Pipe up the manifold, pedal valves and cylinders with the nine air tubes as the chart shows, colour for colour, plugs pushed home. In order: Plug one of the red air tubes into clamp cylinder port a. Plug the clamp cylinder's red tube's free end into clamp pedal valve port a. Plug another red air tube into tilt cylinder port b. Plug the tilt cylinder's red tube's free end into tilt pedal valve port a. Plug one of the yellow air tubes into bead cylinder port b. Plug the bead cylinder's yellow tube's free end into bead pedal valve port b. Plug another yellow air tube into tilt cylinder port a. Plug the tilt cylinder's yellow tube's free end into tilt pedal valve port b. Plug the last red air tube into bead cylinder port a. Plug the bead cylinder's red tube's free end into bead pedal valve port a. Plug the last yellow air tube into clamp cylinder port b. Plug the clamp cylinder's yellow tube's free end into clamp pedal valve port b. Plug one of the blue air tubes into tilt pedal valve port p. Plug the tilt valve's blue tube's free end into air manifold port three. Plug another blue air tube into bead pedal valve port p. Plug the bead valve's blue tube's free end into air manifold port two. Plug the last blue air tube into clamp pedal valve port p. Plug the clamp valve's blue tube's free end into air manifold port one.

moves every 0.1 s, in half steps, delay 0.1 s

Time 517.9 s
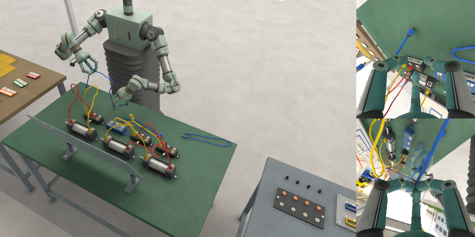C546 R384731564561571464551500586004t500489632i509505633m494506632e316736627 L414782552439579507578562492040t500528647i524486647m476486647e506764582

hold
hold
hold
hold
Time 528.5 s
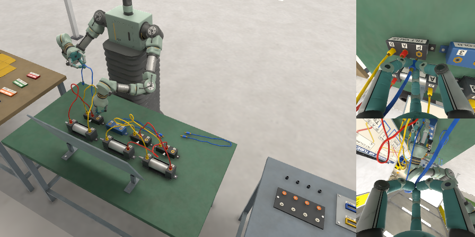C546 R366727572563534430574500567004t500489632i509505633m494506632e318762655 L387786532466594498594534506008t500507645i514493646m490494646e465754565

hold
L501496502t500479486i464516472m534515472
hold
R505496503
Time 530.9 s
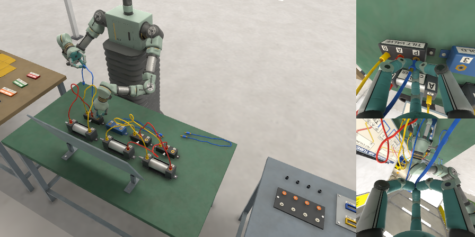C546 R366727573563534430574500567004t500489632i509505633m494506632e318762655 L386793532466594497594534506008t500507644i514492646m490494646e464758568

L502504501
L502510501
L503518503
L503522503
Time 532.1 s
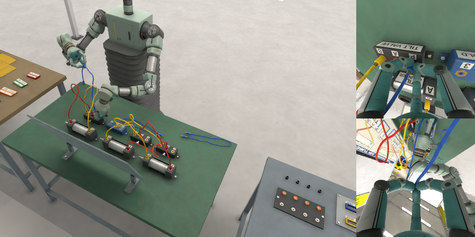C546 R366727573563534430574500567004t500489632i509505633m494506632e318762655 L387797532465594497594535506000t500502641i514497644m491501643e465759570

hold
hold
hold
Lt500484489
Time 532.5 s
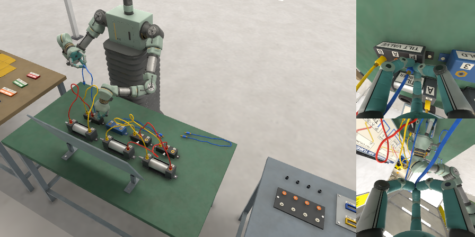C546 R366727573563534430574500567004t500489632i509505633m494506632e318762654 L387797532465594497594535506000t500502641i513497644m491501643e465759570

hold
L501520502
L503518503
L503516503
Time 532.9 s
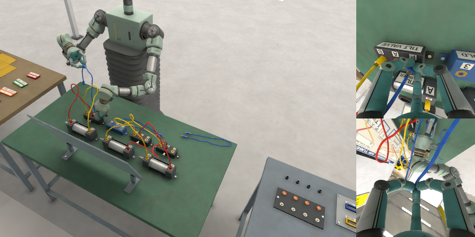C546 R366727573563534430574500567004t500489632i509505633m494506632e318762654 L387797532466594497594535506000t500502641i513497644m491501643e465759570

hold
L502518506t500488492i476508483m527512480
L502520506t500512507i504491505m497495504
Li500494505m501497504
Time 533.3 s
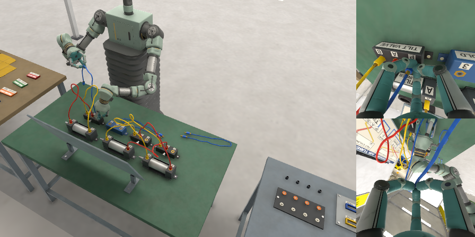C546 R366727573563534430574500567004t500489632i509505633m494506632e318762654 L388797532466594496594534506000t500501640i510501642m492499643e465759570

hold
L499524504t500509504
Li497496502m503498501
Lt500507503i496496502m504498501
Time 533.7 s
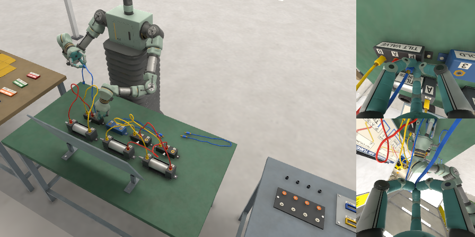C546 R366727573563534430574500567004t500489632i509505633m494506632e318762654 L388797532466594496594535506001t500505643i511500644m491499645e466759569

hold
hold
L500500500500500500500i495496502m505498501
hold
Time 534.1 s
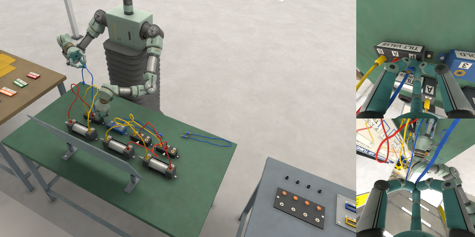C546 R366727573563534430574500567004t500489632i509505633m494506632e318762654 L388796532466594496594535506001t500506644i510501645m491500646e466759569

hold
Lt500500501i493497498m507500497
Lt500489494i479504488m520508486
Lt500479487i468510476m531514474
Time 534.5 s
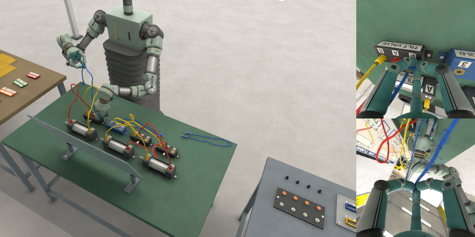C546 R366727572563534430574500567004t500489632i509505633m494506632e318762654 L388796532466594497594535506003t500509645i511502647m492499647e466759569

Lt500476483i464513470m535516468
Lt500477484
Lt500478485i466513472
Lt500501503i495496502m502500501
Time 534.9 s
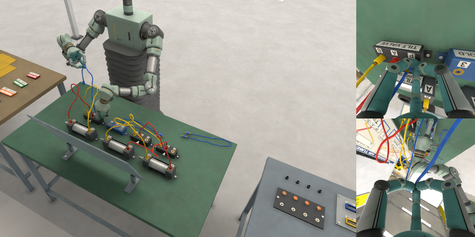C546 R366727572563535430574500567004t500489632i509505633m494506632e318762654 L388796531466594496594534506000t500506644i508502645m495498646e466759569

hold
Lt500500502m502500500
L495504505t500497500i495496499m505502498
Lt500489494i480505489m519510487
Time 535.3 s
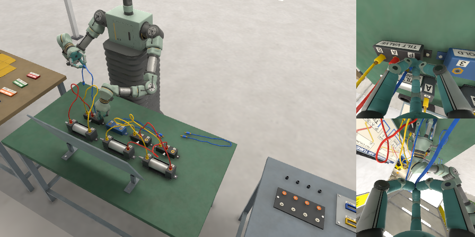C546 R366727573563535430574500567004t500489632i509505633m494506632e318762655 L388796531466594496594534506000t500507646i509502647m493497649e466759569

Lt500479486i469511476m530517474
Lt500474481i462515467m536520465
hold
Lm534520467
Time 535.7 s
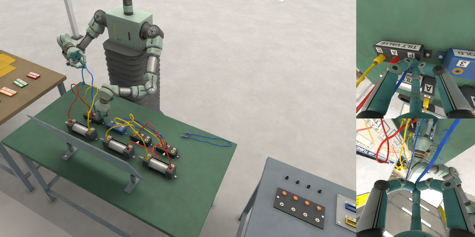C546 R366727572563535430574500567004t500489632i509505633m494506632e318762655 L388796531466594496594534506000t500505645i508502647m495497647e466759569

Lm534520467
Li463515468
hold
L501498502500500500500
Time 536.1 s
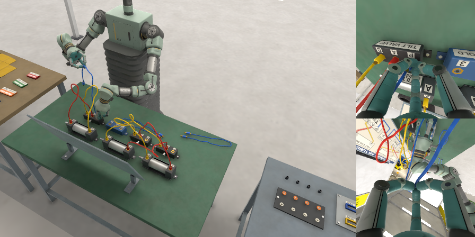C546 R366727572563535430574500567004t500489632i509505633m494506632e318762655 L388796531466594496594534506000t500505645i508502647m496497647e466759569

Lt500476482i464514468m533519467
Lm533519467
Lt500477482i465514468m532519467
L501496502t500478482i465513468m531518467
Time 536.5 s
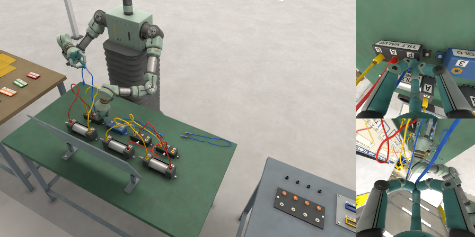C546 R366727572563535430574500567004t500489632i509505633m494506632e318762655 L389796531466594496594534506000t500505645i508501647m497496647e467759569

Li466513468m531518468
Lt500479483i466512469m530517469
L499496504i467512470m529517470
Lt500480484m528516470
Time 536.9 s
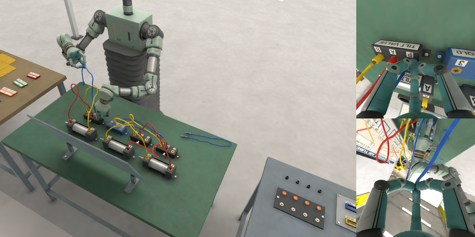C546 R366727572563535430574500567004t500489632i509505633m494506632e318762655 L389796530466594496594534506000t500505643i508501646m498496646e467759569

L501496504500500500500t500481484i468511471
Li469511471m528515471
Lt500482485i469510472m527515472
Lt500483486i470510473m527515473
Lt500485488i473509477m525513476
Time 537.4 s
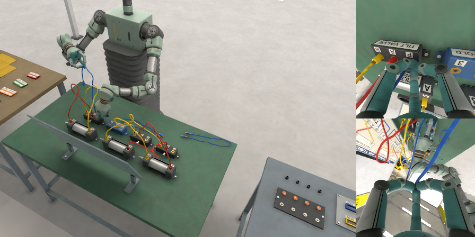C546 R366727572563535430574500567004t500489632i509505633m494506632e318762655 L389796530466594496594534507000t500504641i508500644m498495644e467759569

Lt500499496i487502490m510505490
Lt500519503i510488502m487491502
Lt500528505i521482505m475484505
Lt500525505i521482506
Lt500512502i518484505m484492503
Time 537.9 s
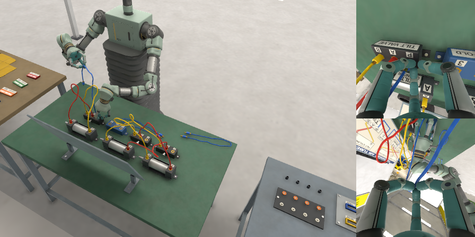C546 R366727572563534430574500567004t500489632i509505633m494506632e318762655 L389796531467594496594534506018t500520643i514496643m489488645e467759569

L500498500i507493501m494499500
Lt500499501i500500499m498502500
Lt500498501i497502499m500503499
Li496503500
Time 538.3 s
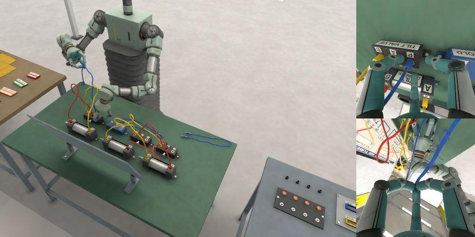C546 R366727572563534430574500567004t500489632i509505633m494506632e318762655 L389796531466594496594534506050t500532645i530481648m474481648e467759569

Li497502500m501502500
Lt500499501i498502500m501502500
Lt500499500
Lt500499500
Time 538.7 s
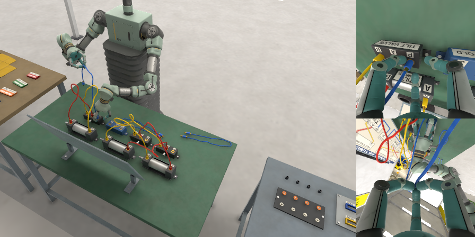C546 R366727572563534430574500567004t500489632i509505633m494506632e318762655 L389796531466594496594534506045t500530646i526484648m474484647e467759569

Lt500499500i499501499
hold
Lt500499500i499501499m501501499
hold
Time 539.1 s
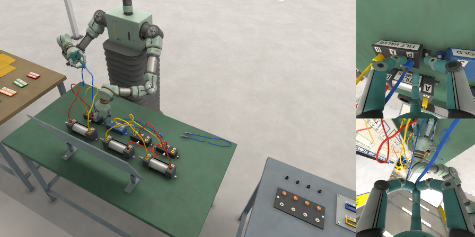C546 R366727572563534430574500567004t500489632i509505633m494506632e318762655 L389796531466594496594534506042t500529646i525485647m475485647e467759569

hold
hold
hold
hold
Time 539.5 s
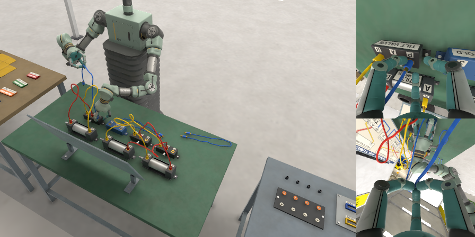C546 R366727572563534430574500567004t500489632i509505633m494506632e318762655 L389796531466594496594534506041t500528646i524486646m476486646e467759569

R508504498500498500500
R526518489500492500500
R546536479500486500500
R562548470500482500500
R571556464500480500500 L503490503
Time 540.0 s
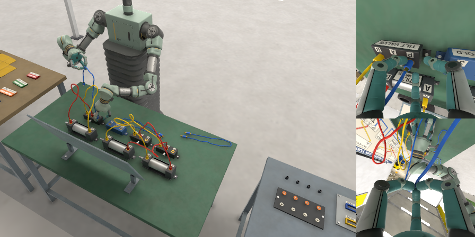C546 R369730571565535432572500569004t500489632i509505633m494506632e319764654 L389796531466594496594534506041t500528646i524486646m476486646e467759569

R577560462500478500500 L508470508501502502500
R577562462500478500500 L522446511501502504500
R579564462500478500500 L549422511504500507500
R575562463500480500500 L579410515505500511500
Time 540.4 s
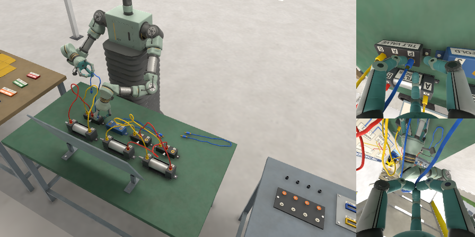C546 R380739565573535440564500577004t500489632i509505633m494506632e326767650 L390793531466594496594535506041t500528646i524486646m476486646e468758568

R570560466498480501500 L612414521509502518500
R559554473498484501500 L624434543509508525500e641496515
R543548482500488500500 L613464579506514529500e642526550
R526540489 L589490610503520532500e627548577
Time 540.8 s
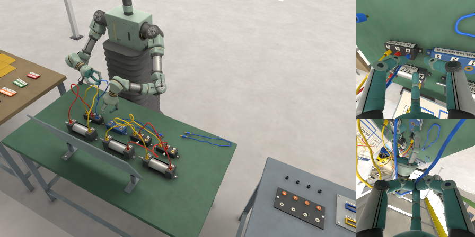C546 R391749559579534449555500584004t500489632i509505633m494505632e333770646 L404780534458591499590542507041t500528646i524486646m476486646e486754566

R513536496500496500500 L562508626498522530500e602558592
R506534498 L541516619495522526500
R501534502 L527516598495518520500
R499536502 L517514570495512514500
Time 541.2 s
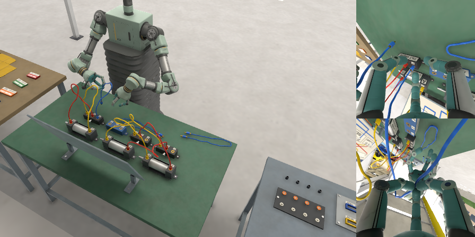C546 R395756558580534451552500586004t500489632i509505633m494505632e336771646 L415780552444582505582557497041t500528646i524486646m476486646e504762579

R499536502e513514511 L509506541498508509500
R499530502 L504502522
R501520502
hold
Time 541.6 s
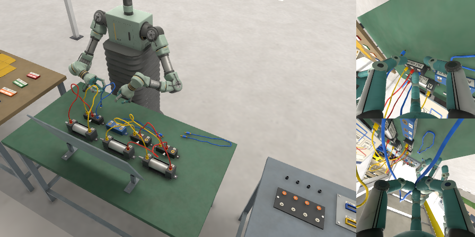C546 R395762558580534452552500586004t500489632i509505633m494506632e338774648 L417782560439579506578562492041t500528646i524486646m476486646e509766586

hold
R499498502
hold
hold
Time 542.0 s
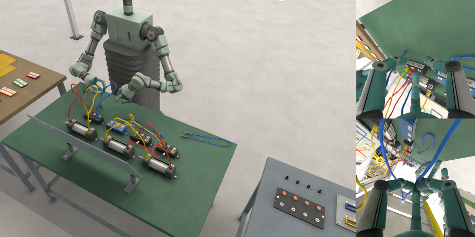C546 R395763558580534451552500586004t500489632i509505633m494506632e339774649 L417782561438579507578562491041t500528646i524486646m476486646e509766587

hold
hold
R497496503
hold
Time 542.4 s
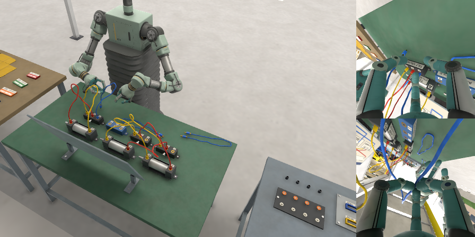C546 R395763558580534451552500586004t500489632i509505633m494506632e339774649 L417782561439579507578562491041t500528646i524486646m476486646e509766587

hold
hold
hold
hold
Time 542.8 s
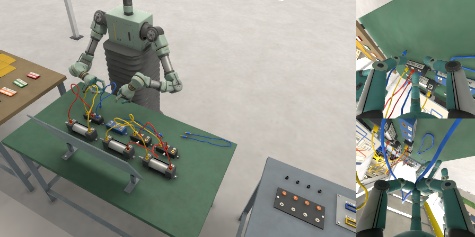C546 R395763558580534451552500586004t500489632i509505633m494506632e338774649 L417782561439579507578562491041t500528646i524486646m476486646e509766587

hold
L476510504501500504500
L450522506505500509500e449538518
L415540507507498517500
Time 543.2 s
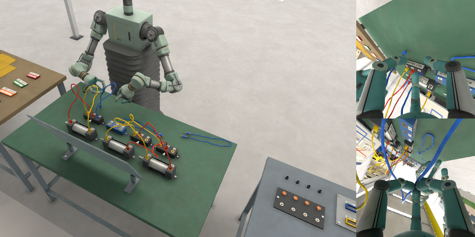C546 R395763558580534451552500586004t500489632i509505633m494506632e338774649 L417782561438578507578562491041t500528646i524486646m476486646e509766587

L391550510510498522500
L382556510510498522500
L385558513510500520500e393554548
L400556513506500515500e403544546
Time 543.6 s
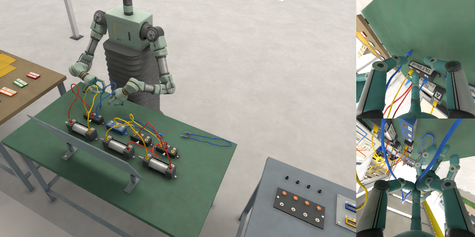C546 R395763558580534451552500586004t500489632i509505633m494506632e338774649 L402789561431571510571570495041t500528646i524486646m476486646e495776592

L414554513e414534540
L433548512502498506500
L445542513
L465528510
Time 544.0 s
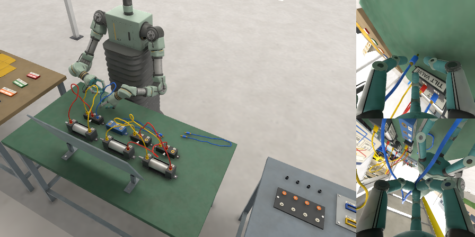C546 R395763558580534451552500586004t500489632i509505633m494506632e338774649 L387798563426566512566575497041t500528646i524486646m476486646e481782599

hold
hold
hold
L501498502
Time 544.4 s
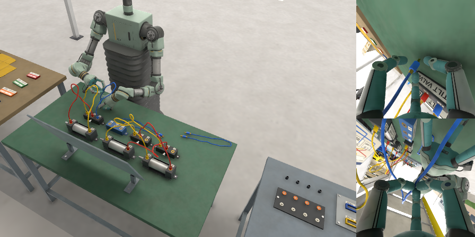C546 R395763558580534451552500586004t500489632i509505633m494506632e338774649 L383802564426566512566575498040t500528646i524486646m476486646e478783601

hold
hold
hold
hold
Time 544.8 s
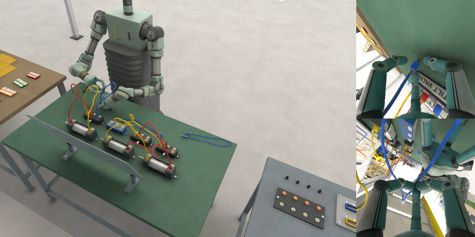C546 R395763558580534451552500586004t500489632i509505633m494506632e338774649 L383802564426566512566575498040t500528646i524486646m476486646e477783601

hold
L502498499t500500501
hold
Lt500501501
L501498502
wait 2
Lt500495500i496502500m503502500
L503498503
